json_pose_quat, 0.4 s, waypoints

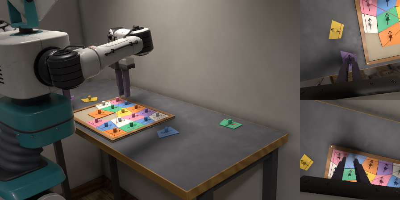R 492 54 55, 1 0 -100, -4 -100 0, 32. L 313 240 62, 1 0 -100, -19 -98 0, 11. Base. Camera -442 -1071 515, 66 68 -33, 70 -71 -8
{"right": {"position": [0.492, 0.054, 0.055], "rotation": [0.000, 1.000, -0.018, 0.003], "gripper": 0.032}, "left": {"position": [0.313, 0.240, 0.062], "rotation": [0.001, -0.995, 0.098, -0.003], "gripper": 0.011}, "base": [0.000, 0.000, 0.000]}

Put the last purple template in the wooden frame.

{"right": {"position": [0.510, -0.087, 0.058], "rotation": [0.001, 0.999, -0.043, 0.000]}, "left": {"position": [0.333, 0.158, 0.066], "rotation": [-0.002, -0.996, 0.089, -0.002], "gripper": 0.000}}
